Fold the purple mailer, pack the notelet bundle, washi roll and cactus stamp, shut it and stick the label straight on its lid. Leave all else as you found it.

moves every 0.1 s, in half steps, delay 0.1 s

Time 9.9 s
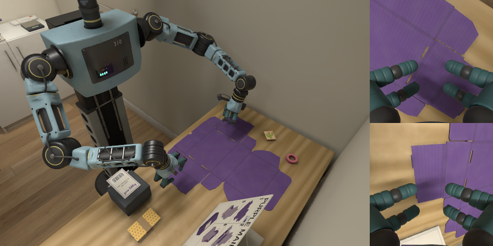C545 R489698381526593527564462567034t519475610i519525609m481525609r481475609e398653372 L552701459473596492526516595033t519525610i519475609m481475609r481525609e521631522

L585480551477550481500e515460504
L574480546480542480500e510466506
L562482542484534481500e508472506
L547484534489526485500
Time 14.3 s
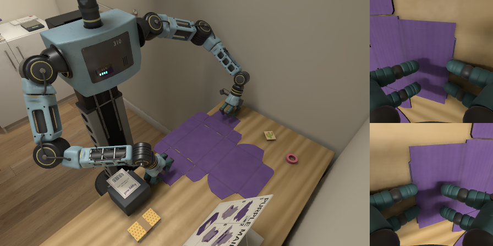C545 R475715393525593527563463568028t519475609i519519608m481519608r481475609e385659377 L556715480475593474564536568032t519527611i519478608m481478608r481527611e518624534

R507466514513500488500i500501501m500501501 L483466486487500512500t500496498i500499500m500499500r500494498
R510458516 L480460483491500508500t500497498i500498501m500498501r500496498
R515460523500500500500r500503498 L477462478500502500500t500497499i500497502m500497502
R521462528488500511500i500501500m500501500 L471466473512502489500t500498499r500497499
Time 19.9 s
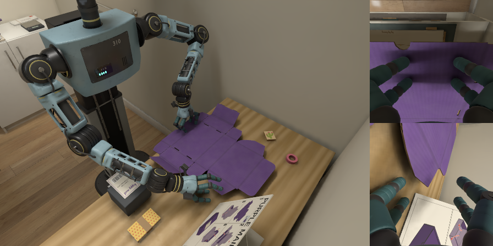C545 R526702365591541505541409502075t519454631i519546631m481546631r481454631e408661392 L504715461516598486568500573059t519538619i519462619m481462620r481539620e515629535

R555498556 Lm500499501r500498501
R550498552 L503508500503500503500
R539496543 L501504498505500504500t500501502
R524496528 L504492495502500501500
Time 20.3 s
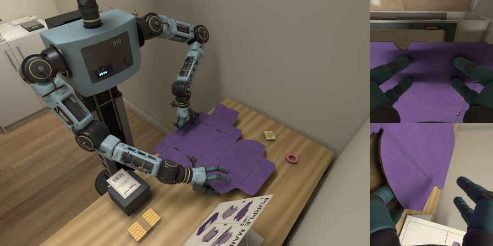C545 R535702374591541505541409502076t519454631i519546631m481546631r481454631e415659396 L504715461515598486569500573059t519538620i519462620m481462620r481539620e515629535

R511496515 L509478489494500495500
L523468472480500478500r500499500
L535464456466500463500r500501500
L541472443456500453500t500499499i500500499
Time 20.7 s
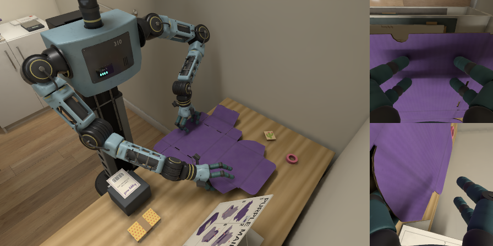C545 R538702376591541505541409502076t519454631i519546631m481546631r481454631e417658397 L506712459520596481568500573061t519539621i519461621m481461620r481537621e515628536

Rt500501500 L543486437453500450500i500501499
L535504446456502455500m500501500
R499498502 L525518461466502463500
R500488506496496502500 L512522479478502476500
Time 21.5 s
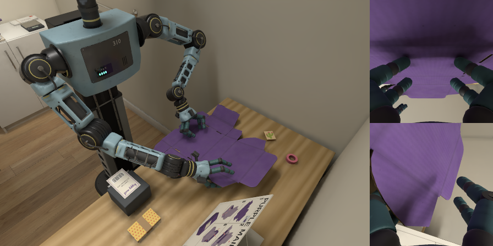C545 R537697379590542509541410511075t519454631i519546631m481546631r481454631e417658397 L515711447549574455569499573059t518539620i519463619m481462620r481538621e512634535

R475430545455444507500t500501501
R458432556442430504500
R442438566432418500500 Li500497502
R426450576427408493500 Lt500499501
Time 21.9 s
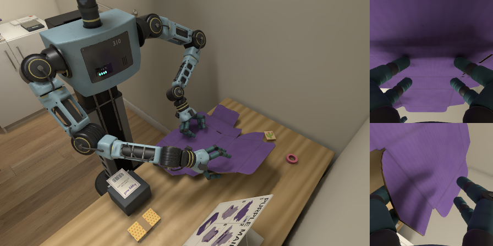C545 R533687386584549523535419547077t519453631i519546631m481546631r481454631e413658391 L515711447549575455568499573059t518538620i519463619m481462620r481538621e512634535

R415460580425402489500
R402474579428398483500t500503500 Li500497503
R393488577429398479500 Li500496503
R388504573434400476500t500504499
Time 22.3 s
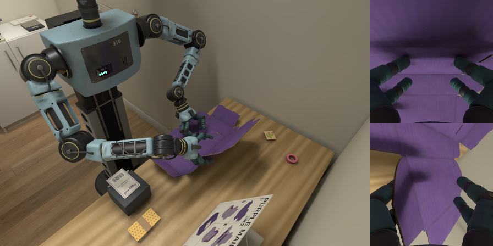C545 R519681399570558541494447585077t518453632i519546631m481546631r481454631e406657382 L515711447549575454569500573059t518539620i519463619m481462620r481538621e512635535

R391516568438406474500
R399526561446418478500 Li500495503
R408532556453430481500
R422534552465448489500 Lt501498502i500494503
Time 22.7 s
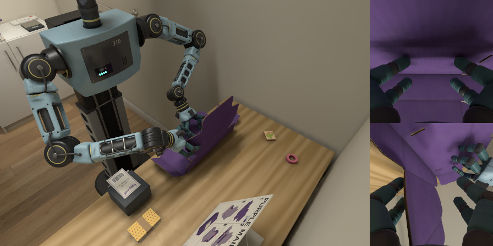C545 R502683410556566550447482583075t518454631i519546631m481546631r481454631e397656375 L515711447548575454569500573059t518539620i519464620m481462620r481538621e512634536

R433534548474464494500t501503501e467508499 Lt501498501
R443534546482478500500
R450534541487486502500 Lt500498501i500494502
R460530535492492504500
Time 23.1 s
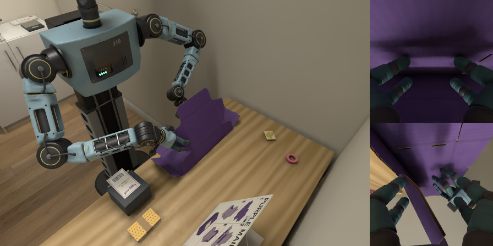C545 R491689418548572550431496572075t519454631i519546631m481546631r481454631e391657374 L515711447548574454569500572059t519538620i519463620m481462620r481538621e512634536

R468526528495496503500
R482518519t499503500 Li500493502
hold
Lt500498500
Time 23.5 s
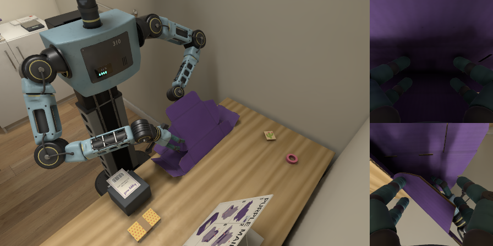C545 R486693422546574549429498570075t519455631i519546631m481546631r481454631e387658375 L515711447549574454569500573059t519538620i519463620m481462620r481538621e512634536

hold
hold
Li500493501
R503498497t500502500
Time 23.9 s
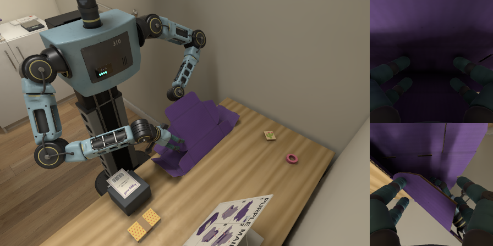C545 R486693422546574549429498570074t518455631i519546631m481546631r481454631e387658375 L515711447548574454569500573059t519538620i519463620m481462620r481538621e512634536

R512490489501500498500 Li500493501
R525480477504502498500t500501500 Li500493502
R549466457514508499500
R570456441523518501500
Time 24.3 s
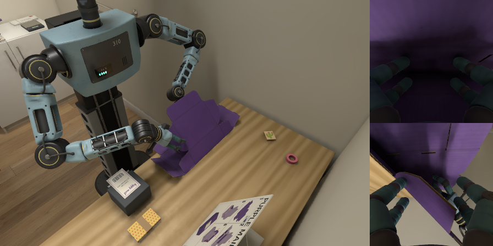C545 R488691420547573549429498571074t518456631i519546631m481546631r481454631e388658375 L515711448549574454569500573059t519538620i519462620m481462620r481538621e512634536

R580454436532538509500
R569462440536558520500t500500501 L501512496502500501500i500492502
R525476443526578540500 L508498494508500506500
R479490441514590561500t500499500e498498499 L517484489516500516500
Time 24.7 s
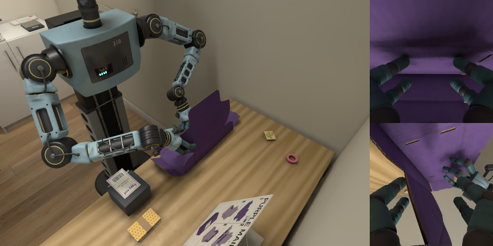C545 R500684411553568550447481582074t518455631i519546631m481546631r481454631e395656375 L515711447548575455569500573059t519538620i519462620m481462620r481538621e512634536

R445500441506594573500 L535482477534498534500
R430506446502594575500 L548486467553498555500t500501500i500499500
R425512474509596560500 L553498461565500568500i500504499
R427516509516600540500 L553508456569500576500t500502500i500505499
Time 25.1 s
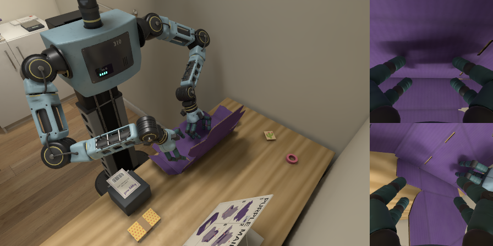C545 R492685401543585529504466594075t518455631i519546631m481546631r481454631e394656374 L521710445533590473568498574064t519537620i519457622m481462620r481538621e516632531

R411528566524612515500 L536514460554502564500i500504499
R387534619527624496500e373570607 L516518472532502543500i500503499
R369538649528624479500 L500522487
R366536659526612467500 L496526499
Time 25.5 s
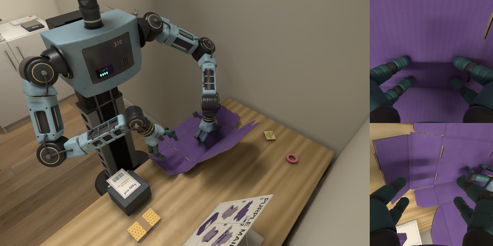C545 R478690411548587512560458568075t518455631i519546631m481546631r481454631e384662382 L527714440501600500569499573061t519538620i519461620m481462620r481538621e521635514

R386546629521582450500 L497520500e500504487
R417562587517544433500 L499520502
R448582550521510426500 Lt500499500m500499500r500499500
R469596531529484425500
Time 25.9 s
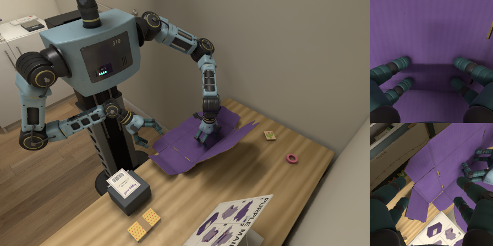C545 R462698429571570494568433532075t518455631i519546631m481546631r481454631e356665402 L527715439500600500569500573060t519539620i519462620m481463620r481539620e521636511

R493594530544464445500
R519580534554454473500
R546552539547454490500
R566528545532460496500 Lm500499501
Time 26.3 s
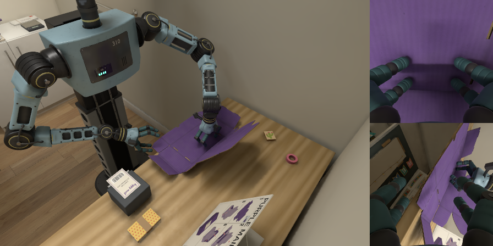C545 R462711435587545521541411522075t518455631i519546631m481546631r481454631e347660399 L527715439500600500569499573060t519539620i519462619m481462619r481538620e521636511

R567506551519466495500 Li500500502
R558488552511470493500 Lt500498501
R539482538507478495500 Lm500498502
R522486521
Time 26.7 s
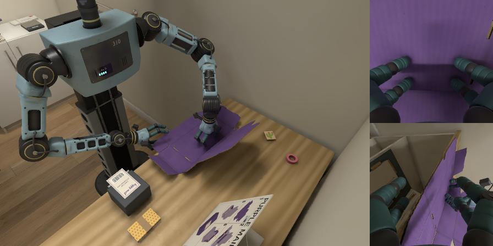C545 R472712443583538541534408518075t518455631i519546631m481546631r481454631e363663388 L527715439500600500569500573060t519539620i519462620m481462619r481538620e521636511

hold
Li500499502r500498501
R506500502500496500500r500502501
hold
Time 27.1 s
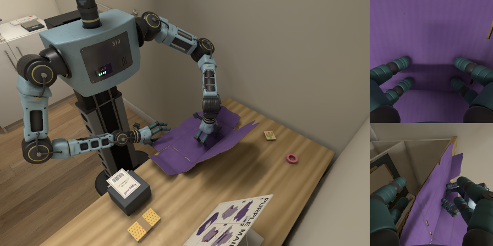C545 R473711445582538544533407518075t518455631i519546631m481546631r481453631e367663385 L527715439500600500569500573060t519539620i519462620m481463620r481539620e521636511

hold
Lm500497501
hold
R505496504r500502500
R505488512500504500500 Lt500497500
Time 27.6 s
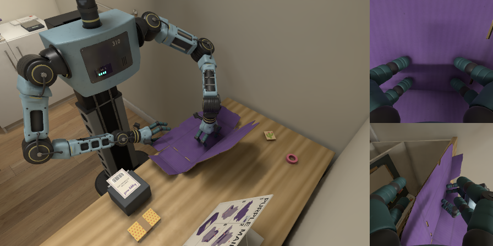C545 R473711445581538544533407518075t518455631i519546631m481546631r481454631e368663384 L527715439500600500569500573060t519538620i519462620m481462620r481538620e521636511

R505474519500506500500
R503456521500506500500e491502508
R504442514e503492484 Lt500498501
R507434504496496505500 Lt500498501r500498501
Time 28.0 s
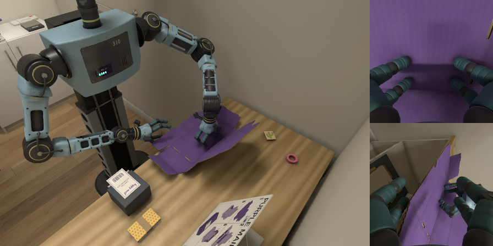C545 R474708448582538542534407517075t518455631i519546631m481546631r481455631e367663386 L527715439500600500569500573060t519538620i519462620m481462620r481538620e521636511

R515434494494488510500
R523440485493484515500
R531448479489488519500r500508501
R542460475485508527500r500510501 Li500500501
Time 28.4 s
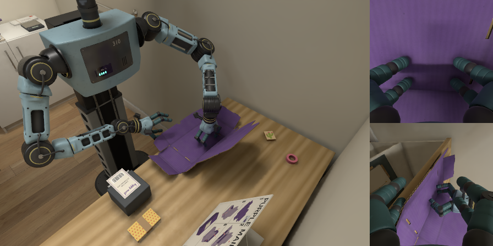C545 R476698447579542544537409520075t518455631i519546631m481546631r481448630e374659377 L527715439500600500569500573060t519538620i519462620m481462620r481538620e521636511

R553470474482528534500r500512501
R557480472482542540500r500512501 Lm500497501
R560488469482548540500r500513501
R558494465486550538500r500513501e585514545
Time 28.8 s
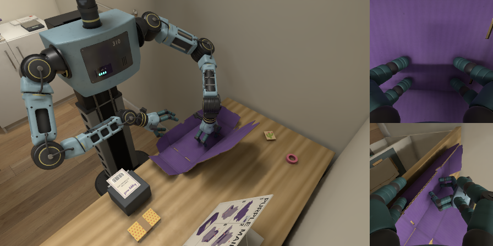C545 R482693443575558533554418522075t518455631i519546631m481546631r481450631e386656373 L527715439500600500568500573060t519538620i519462620m481462620r481538620e521636511

R558500462489552538500r500513500 Lt500499500r500499500
R555506460493554536500r500512500
R553514459496556536500r500511500
R550520456497558534500
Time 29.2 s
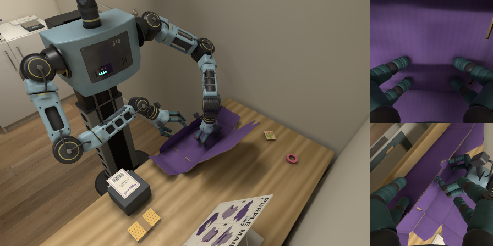C545 R491693437566575509574433508075t518455631i519546631m481546631r481455631e399659381 L527715439500600500568500573060t519537620i519461620m481462620r481538620e521635511

R546524458500554534500 Li500501501
R538524461502546528500
R524520468503536521500r500506500 Lt500500501
R497506476507528514500r500504500 Lm500498501
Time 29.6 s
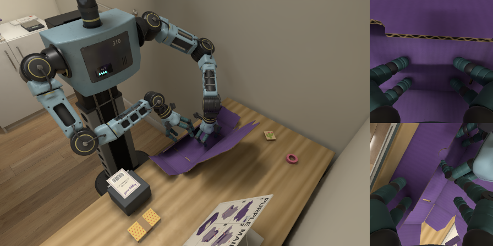C545 R498696431551586491584449484075t518455631i519546631m481546631r481458631e410659390 L527715439500600500568500573060t519537620i519461620m481462620r481538620e521635511

R470494480515526510500
R440490481534534513500r500501501
R423496477551542517500r500499501e430526483 Li500502501
R415508470564546520500r500497501 Lr500500501
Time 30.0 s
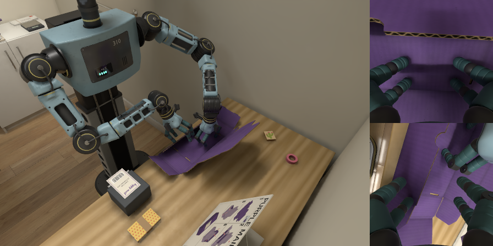C545 R495696427542590491584458466075t518455631i519546631m481546631r481461631e409660392 L527715439500600500568500573060t519537620i519461620m481462620r481538620e521635511

R413524463569544521500r500497500 Lt500501501
R415542458564536517500r500497500
R424552457554528514500r500497500
R445554456539518509500
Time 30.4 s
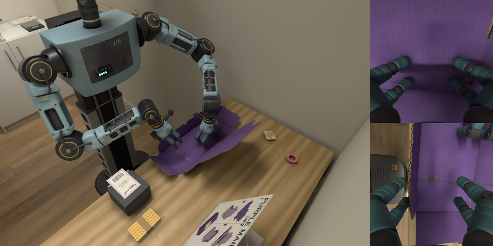C545 R481699423532593515575484436075t518455631i519546631m481546631r481457632e393665389 L527715439500600500568500573060t519538620i519462620m481462620r481538620e521636511

R475544458525510505500r500498499
R513532453
R546518455
R568508469
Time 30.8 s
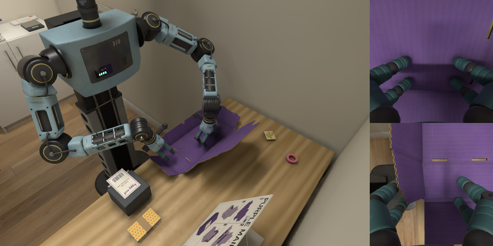C545 R475707416531591529570500428075t518454631i519546631m481546631r481455631e384665387 L527715439500600500568500573060t519538620i519462620m481462620r481538620e521636511

R577500492
R574498521
R567496541
R560494556 Lr500499500
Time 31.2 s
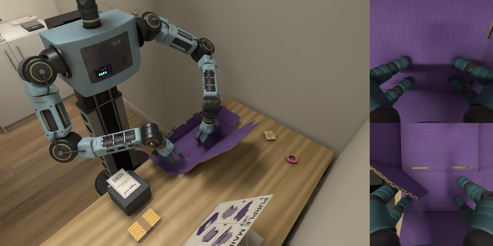C545 R486708413530590530570500429076t518453631i519546631m481546631r481455631e394664388 L527715439500600500568500573060t519538620i519462620m481462620r481538620e521636511

R543492549t501502500 Lm500497501
R502492510
R462490468499500502500
R432484438497500503500 Lm500497501
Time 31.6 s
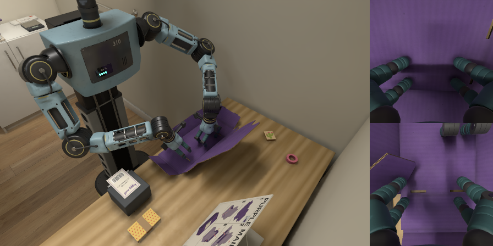C545 R493707420530591530570500429074t519456631i519546631m481546631r481455631e401664392 L527715439500600500568500573060t519538620i519462620m481462620r481538620e521636511

R421476429495500506500t500499500
R423468433489500509500e443488452
R436466436487500512500t500499500e462482455
R468468426484502510500
